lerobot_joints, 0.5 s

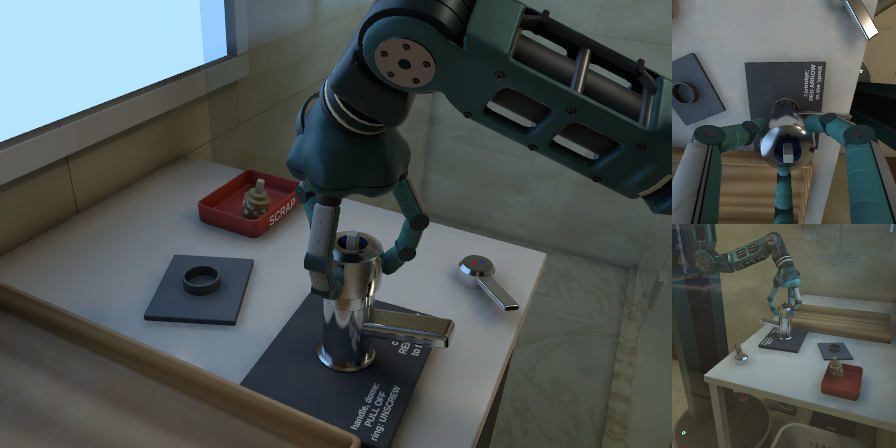R joints -41 -8 120 -30 -82 -142, 340 139 122, 3 -7 -100, -100 4 -4, 50, tips 0 -30 151, 31 18 151, -29 17 151. Torso joints 813. Base. Camera -2 442 434, 66 -55 -51, -63 -78 4
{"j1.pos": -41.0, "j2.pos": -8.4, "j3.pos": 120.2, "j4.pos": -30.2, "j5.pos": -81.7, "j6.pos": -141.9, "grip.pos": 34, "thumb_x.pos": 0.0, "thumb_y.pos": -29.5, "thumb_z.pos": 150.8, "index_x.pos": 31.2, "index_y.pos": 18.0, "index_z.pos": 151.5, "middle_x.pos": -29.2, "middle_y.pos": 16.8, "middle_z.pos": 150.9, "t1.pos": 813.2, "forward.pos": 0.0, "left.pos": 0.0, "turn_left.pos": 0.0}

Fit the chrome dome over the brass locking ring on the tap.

{"j1.pos": -40.7, "j2.pos": -8.5, "j3.pos": 115.5, "j4.pos": -30.4, "j5.pos": -77.5, "j6.pos": -139.7, "grip.pos": 24, "thumb_x.pos": 0.0, "thumb_y.pos": 12.0, "thumb_z.pos": 124.9, "index_x.pos": -18.8, "index_y.pos": -13.0, "index_z.pos": 110.4, "middle_x.pos": 20.8, "middle_y.pos": -12.1, "middle_z.pos": 109.8, "t1.pos": 812.7, "forward.pos": 0.0, "left.pos": 0.0, "turn_left.pos": 0.0}
